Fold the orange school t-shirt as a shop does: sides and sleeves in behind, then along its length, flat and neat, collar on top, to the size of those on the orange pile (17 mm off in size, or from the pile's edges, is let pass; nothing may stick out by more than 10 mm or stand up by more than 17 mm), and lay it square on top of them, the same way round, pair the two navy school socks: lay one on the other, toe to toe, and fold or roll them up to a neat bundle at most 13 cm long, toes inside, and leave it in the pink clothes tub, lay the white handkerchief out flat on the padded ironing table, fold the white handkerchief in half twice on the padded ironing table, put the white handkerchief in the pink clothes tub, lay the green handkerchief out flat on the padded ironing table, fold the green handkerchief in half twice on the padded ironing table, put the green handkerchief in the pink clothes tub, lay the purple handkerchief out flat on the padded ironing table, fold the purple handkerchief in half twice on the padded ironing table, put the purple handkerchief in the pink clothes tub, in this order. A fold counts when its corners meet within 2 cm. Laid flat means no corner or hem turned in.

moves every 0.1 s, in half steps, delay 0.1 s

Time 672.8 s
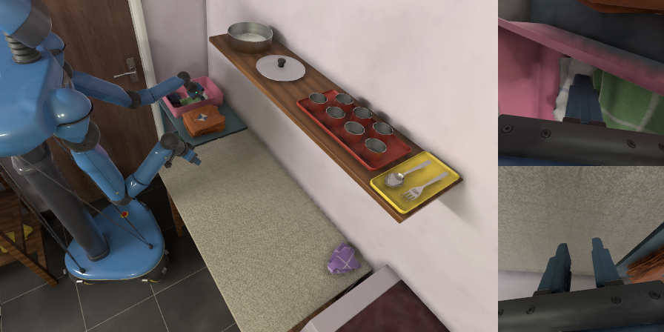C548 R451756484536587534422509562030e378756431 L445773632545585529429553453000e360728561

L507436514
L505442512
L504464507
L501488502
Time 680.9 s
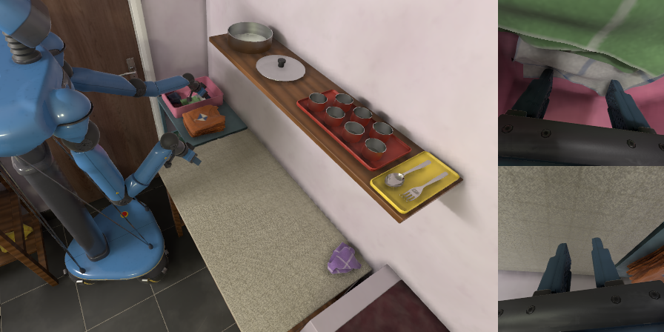C548 R451756484537587534422509562030e378756431 L448779646542581541432498574070e366715569

hold
hold
hold
L499500498
L500488500
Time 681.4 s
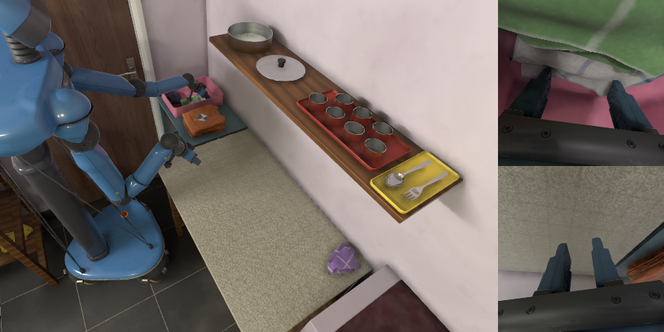C548 R451756484537587534422509562030e378756431 L448779646543581541432498574074e366715568

L500474500
L500466500
L498464500
L500456500
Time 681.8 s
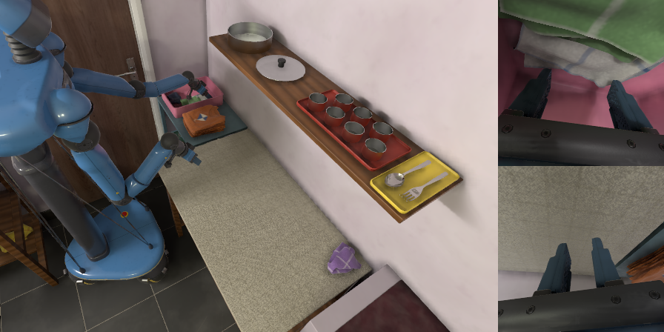C548 R451756484536587534422509562030e378756431 L448775646542581541432498574074e365717568

L500448500
L500444500
L500448500498498500495
L497468495493488496500
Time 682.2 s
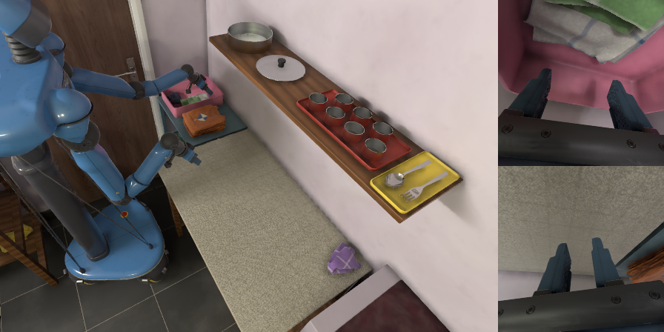C548 R451756484537587534422509562030e378756431 L448764646542581541432498574074e365718567

L494488490486478490490
L494498490483474487500
L494498490483474487490
L494496490482474489500
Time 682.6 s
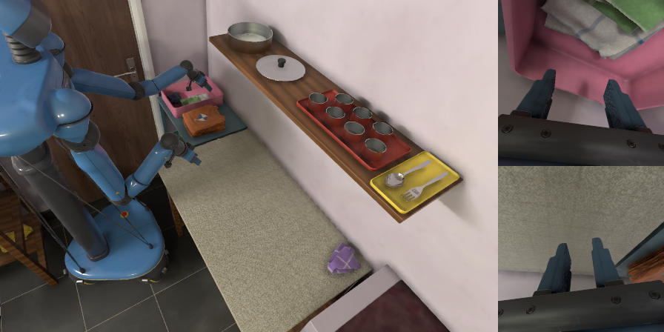C548 R451756484536587534422509562030e378756431 L447759645542582539423509563064e365719567

L495496488482474489495
L495496488483474487500
L495498488483472487495
L494496490483472487500
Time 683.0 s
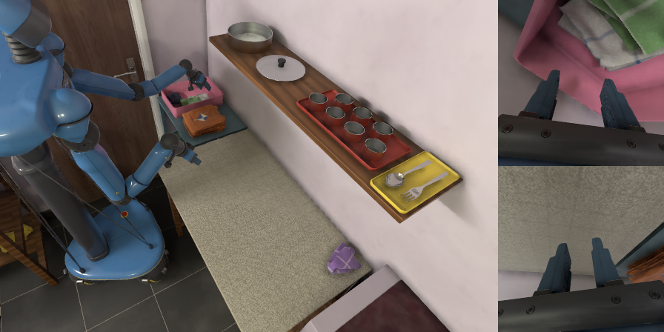C548 R451756484537587534422509562030e378756431 L446759642542583536413524544054e364720566

L495498488482474489495
L494498490482474489500
L494496490483474487495
L495496488483474487500
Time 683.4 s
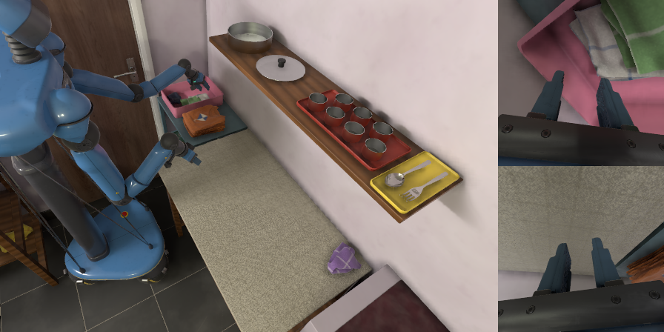C548 R451756484537587534422509562030e378756431 L445758640542584534409536521044e363721566

L495496488482474489496
L495498488482474489500
L494498490483474487495
L494498490483474487500
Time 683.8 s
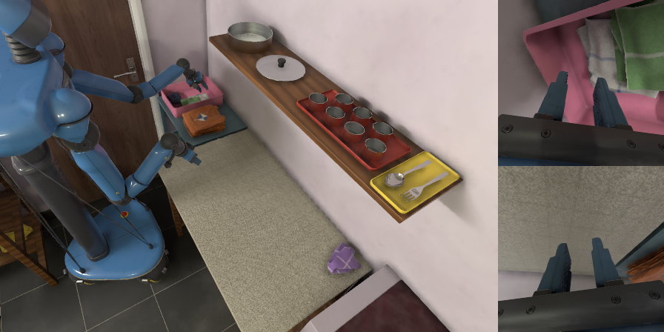C548 R451756484537587534422509562030e378756431 L444758637543585531412547493030e361724565

L494496490484476490500
L498496493491484494500
hold
L500500498
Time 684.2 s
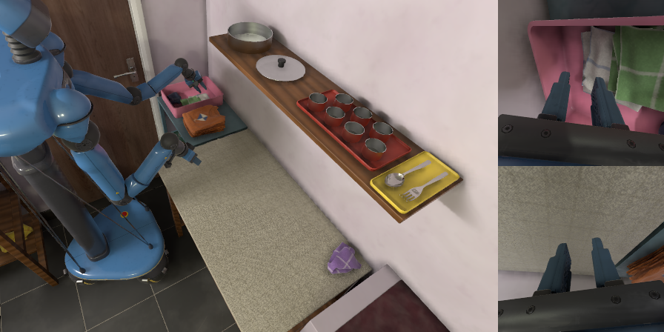C548 R451756484537587534422509562030e378756431 L443757636544585529417551476030e360725564

hold
L500500500500502502500
L498494500505514505500
L496490499510524509503
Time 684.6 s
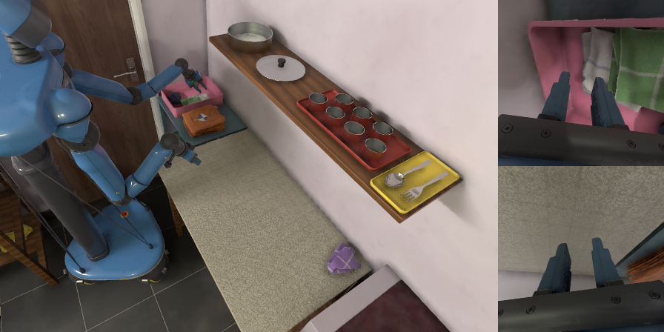C548 R451756484537587534422509562030e378756431 L443757635544585529416550481030e361725564

L496488499512528511500
L498488500512530511500
L498488500512530511500
L496488499512530511500
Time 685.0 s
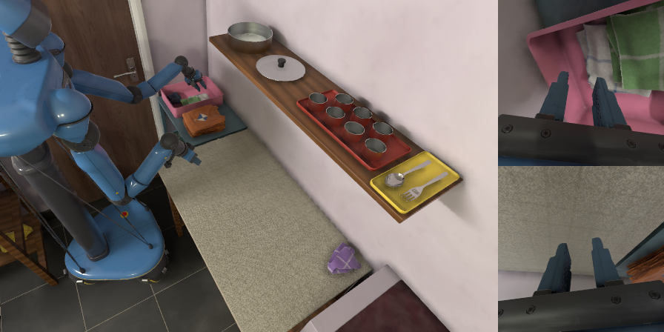C548 R451756484537587534422509562030e378756431 L442755635543586527410544502033e361724565

L496488499512528511500
L496488499511528513503
L496488499512530511500
L496488499512530511500
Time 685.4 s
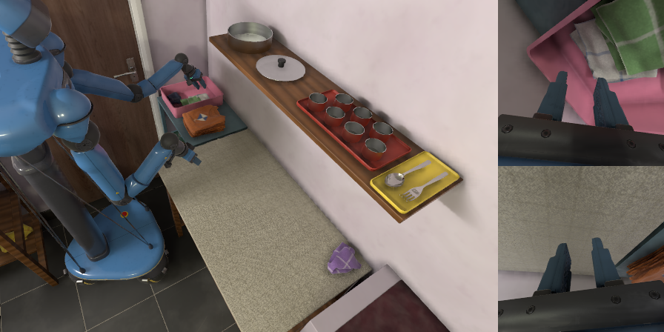C548 R451756484537587534422509562030e378756431 L441752635541588525410535526036e362722566

L496488501512528511500
L498488500512528511500
L496488499512530511500
L496488499512530511504
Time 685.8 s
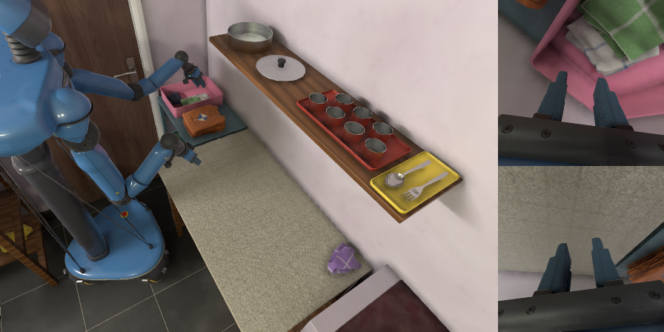C548 R451756484537587534422509562030e378756431 L441749635539589524416524549036e363720567

L496488501514528512500
L498490500512526511500
L498492500506516508500
hold
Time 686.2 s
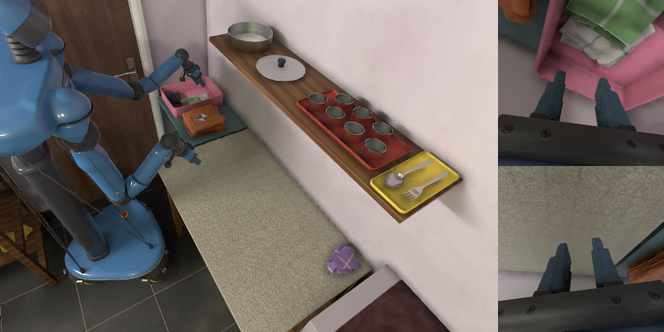C548 R451756484537587534422509562030e378756431 L440747635537590524427512567040e364719568

hold
hold
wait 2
L495486470504510501500
L488470441510518502500
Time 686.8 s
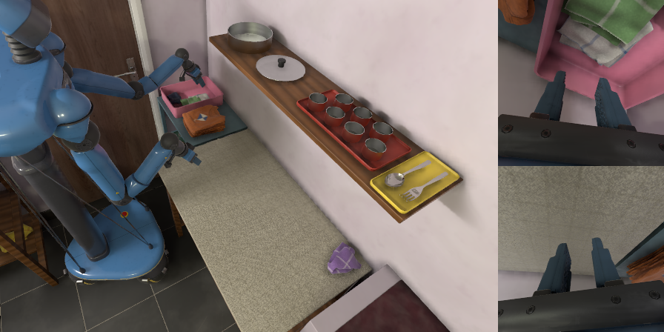C548 R451756484537587534422509562030e378756431 L440747634536590524428511568040e364719568

L486464433512520503500
L486464433510520502500
L486466433510520502500
L487470437509518504500
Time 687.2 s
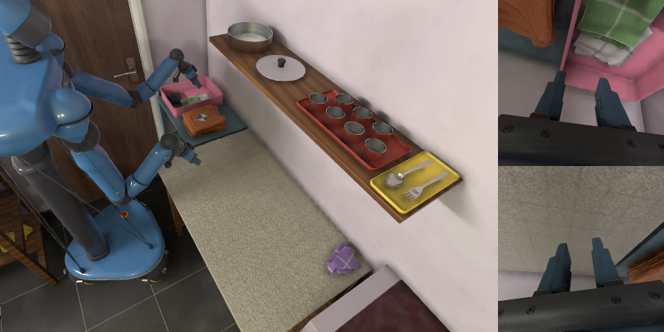C548 R451756484537587534422509562030e378756431 L437739619539589526439504579040e362727560

L491482461505512503500
hold
hold
hold
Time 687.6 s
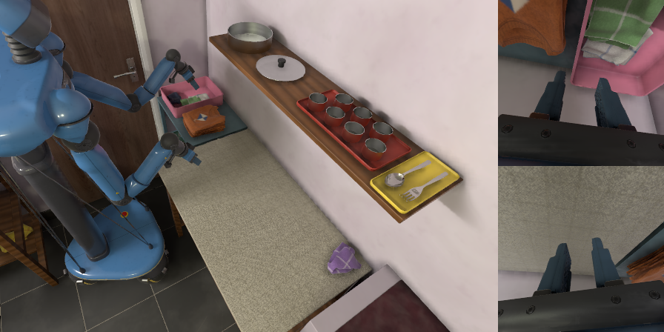C548 R451756484536587534422509562030e378756431 L435736612539588526445500583040e361730556

hold
hold
L500496500
hold
hold
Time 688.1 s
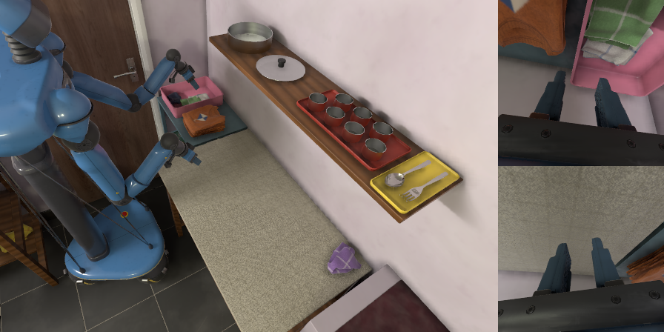C548 R451756484537587534422509562030e378756431 L435736613539588526445500583040e361730556

hold
L500500467502510499500
L502502435504522499500
L501502424504526499500
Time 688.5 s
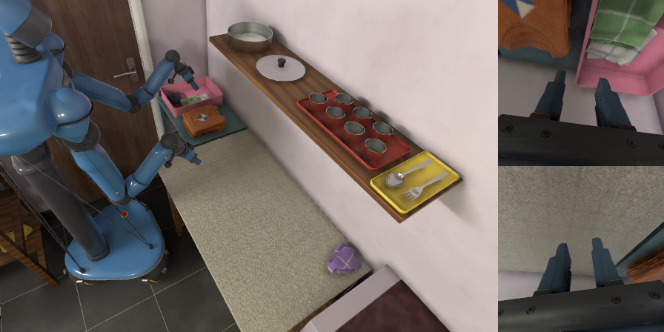C548 R451756484536587534422509562030e378756431 L435736608541588525450499586040e361731555

L501500424504526499500
L501502424505526497500
L503504424505526497500
L500504426506526500500
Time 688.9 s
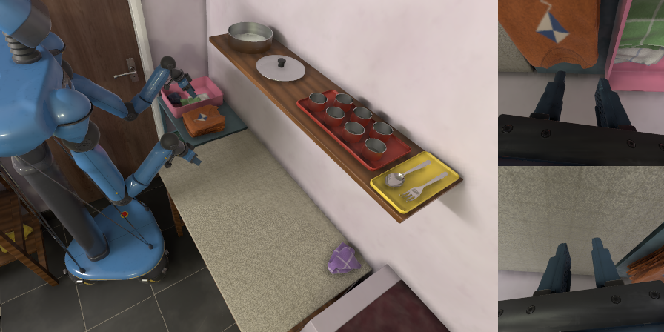C548 R451756484536587534422509562030e378756431 L436736588547586519470495595040e357738545

L500502426506526500500
L501500424504526499500
L502502428504524499500
L501502457502514499500
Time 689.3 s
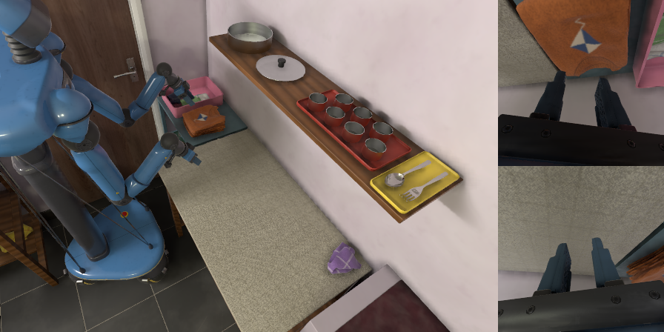C548 R451756484536587534422509562030e378756431 L436737574551585514487491599040e355742540

hold
hold
hold
hold
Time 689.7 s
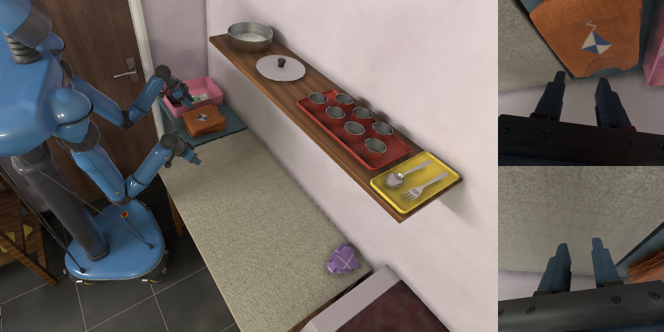C548 R451756484537587534422509562030e378756431 L436737570552585512491491599040e354743537

hold
B500498500
B500493500
B500487500
B500482500
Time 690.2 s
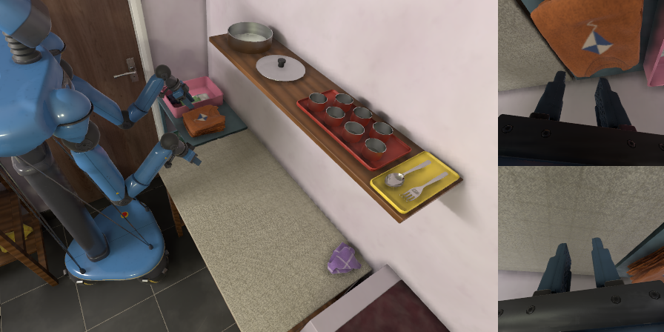C548 R451756483537587534422509561030e378756430 L436737570552585512491491599040e355743537

B500477500
B499473500
L500498498 B499468501
B500463501
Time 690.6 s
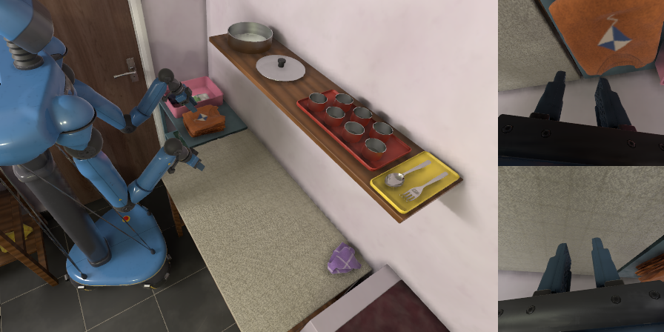C548 R457756474537587534422509562030e383756421 L442737561552585512491491599040e360743528

B500459500
B499456500
B499452501
B500449501
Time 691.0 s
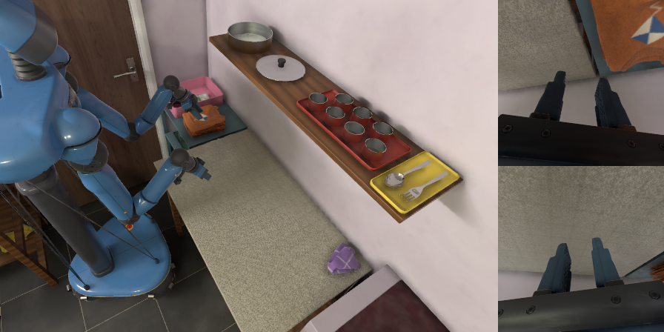C548 R466756459536587534422509561030e393756406 L451737546552585512491491599040e369743513

B500446501
B499443500
B499441500
B500439501
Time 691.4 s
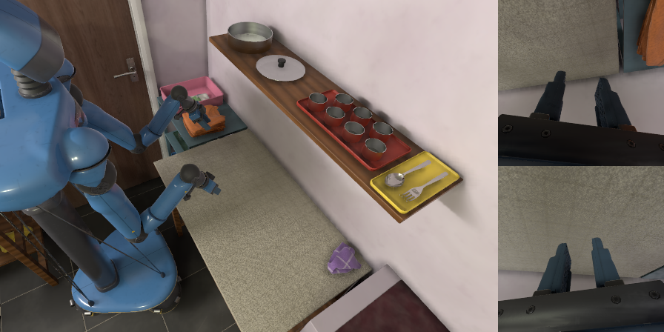C548 R479756439536587534421509561030e406756386 L464737526552585512491491599040e382743493

B500437501
B499437501
B499436501
B499435501
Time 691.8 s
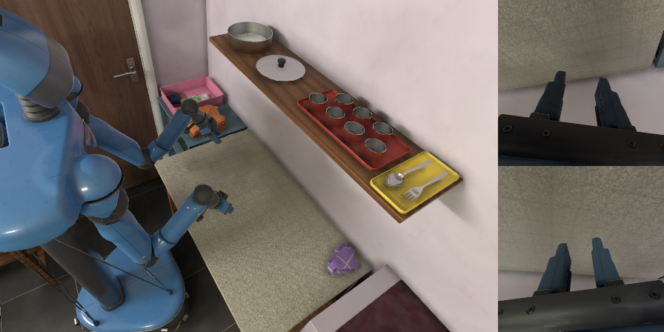C548 R494756416536587534421509561030e421756363 L479737503552585513490491599040e397743469

B499436500
B499437500
B500438501
B500439501
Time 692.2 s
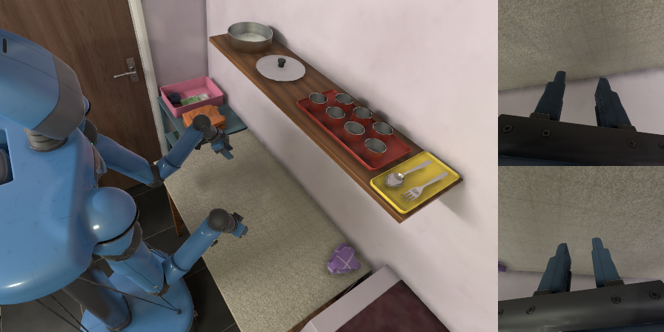C548 R510756392536587535421509561030e437756338 L494737478552585513490491599040e412743445

B500441500
B499443500
B499446501
B499450501
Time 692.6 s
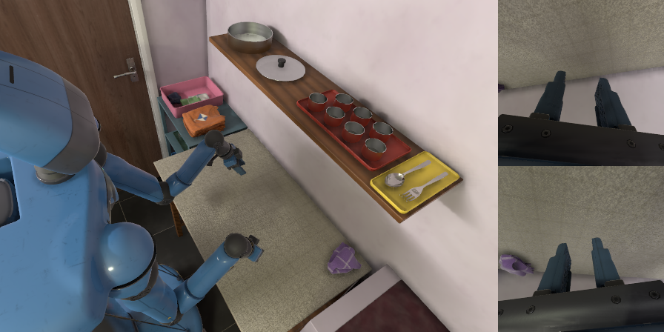C548 R524756370536587535421509561030e451756316 L508737456551585513490491599040e427743423

B500453500
B500456500
B500460501
B499464501
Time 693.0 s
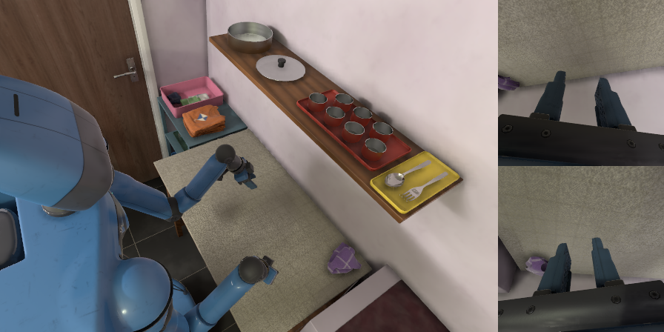C548 R536756352536587535421509561030e463756298 L520737438552585513490491599040e438743405

B499469500
B500473500
B500478500
B500483500
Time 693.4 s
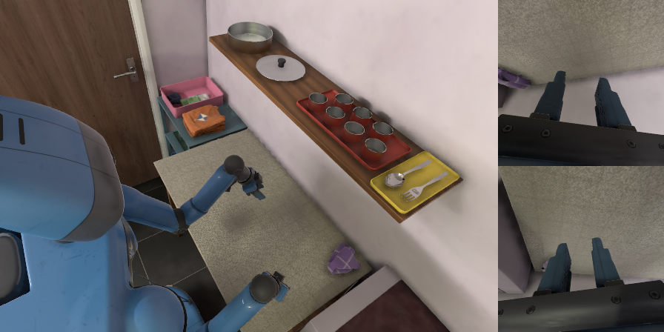C548 R543756340536587535421509561030e471756286 L527737426551585513490491599040e446743393

B500489500
B500494500
hold
hold
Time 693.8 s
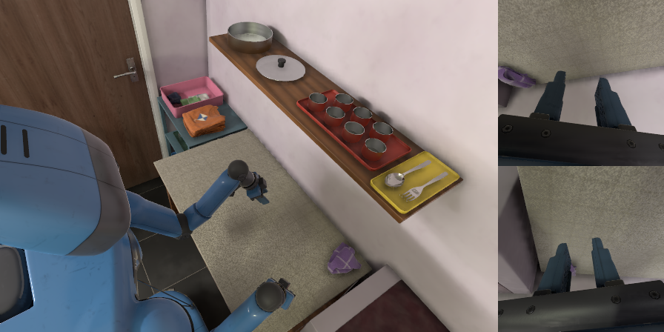C548 R547756335536587535421508561030e474756282 L531737422551585513490491599040e449743388

hold
hold
hold
R526494527500508502503
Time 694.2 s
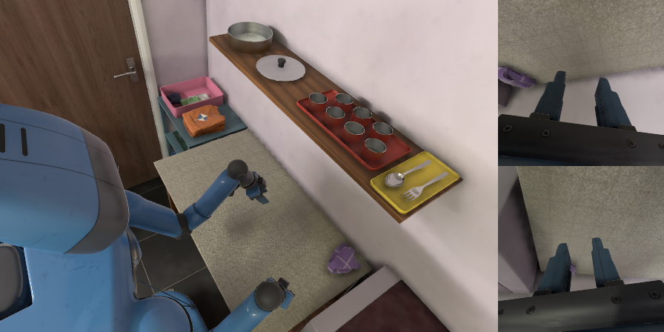C548 R546756336536587535421509561030e474756282 L530737422552585513490491599040e449743388

R549490558501516504505
R557488568500518506500
R558488566500518506504
R556488564500518506500
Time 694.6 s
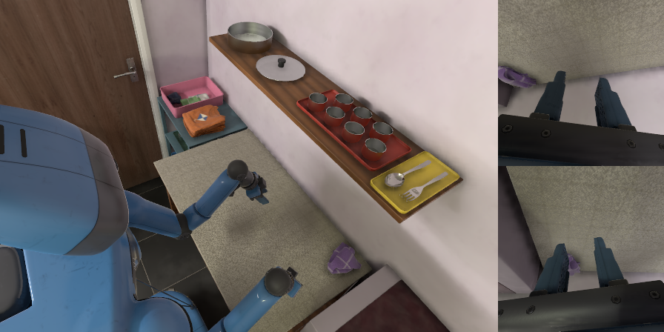C548 R555754345537588531427506568035e484754290 L530737422552585513490491599040e449743388

R556486564500518506503
R556486566501518504500
R556488564501518504500
R553496559500518508500
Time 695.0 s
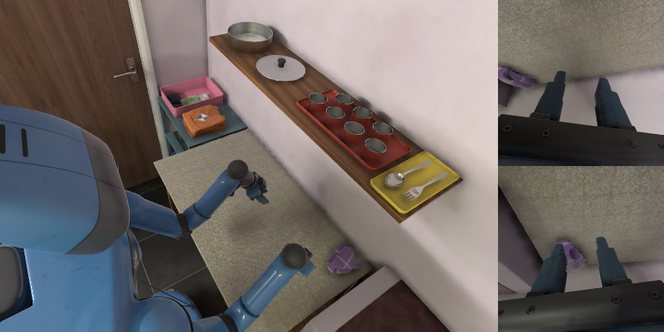C548 R568752360536589526437503577040e497746303 L530737422552585513490491599040e449743388

R550504554499518510500
R549508552499516512500
R549508552499516512500
R547506551501516513500
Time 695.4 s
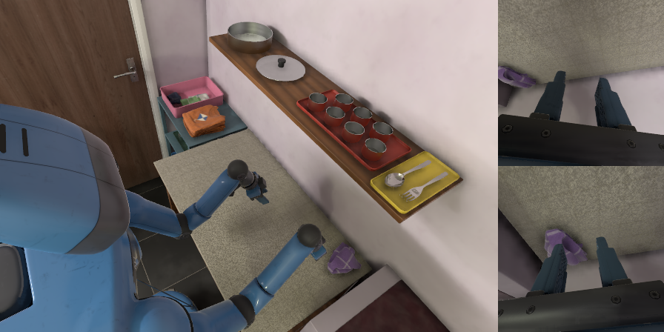C548 R579752373532592520448499585040e508736314 L530737422552585513490491599040e449743388

R549506552501514513500
R551508552499514510500
R545508549499514510500
R526504529500510506500
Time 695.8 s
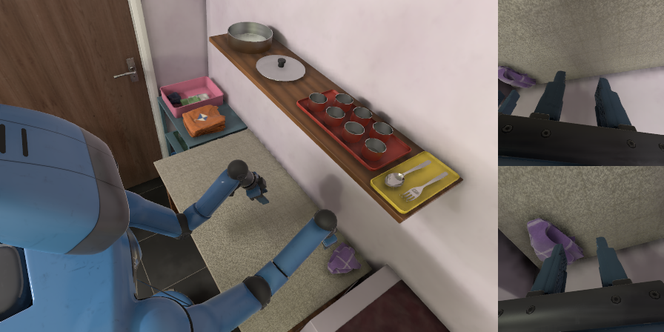C548 R590754385525595516458496591040e519722324 L530737422552585513490491599040e449743388

hold
R500498498
R500498498
hold
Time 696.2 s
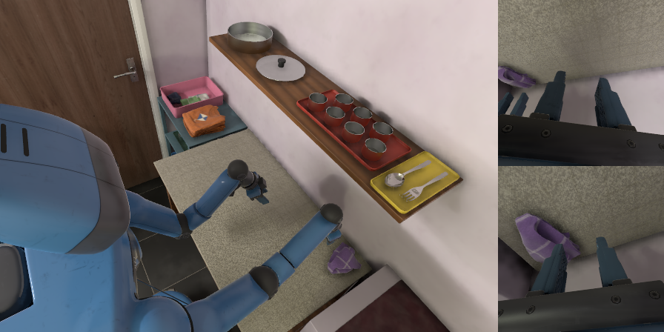C548 R594754388523596515463494593040e522715327 L530737422551585513490491599040e449743388

R502504500500498500500
R509518504501488494500
R519532507505476489497
R523540508505470487500
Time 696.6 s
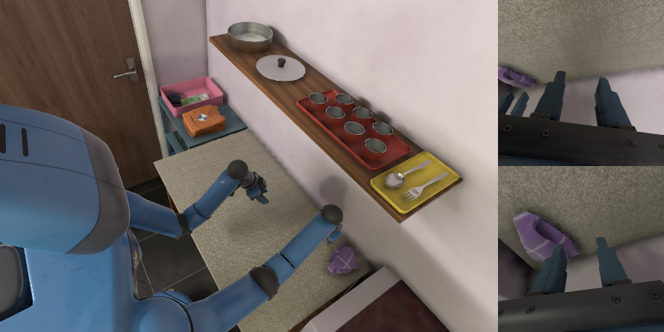C548 R595756389524596517459495591040e522716327 L530737422552585513490491599040e449743388

R524540510505470487500
R524540510506472485500
R522538510506472485500
R522538510506470485500
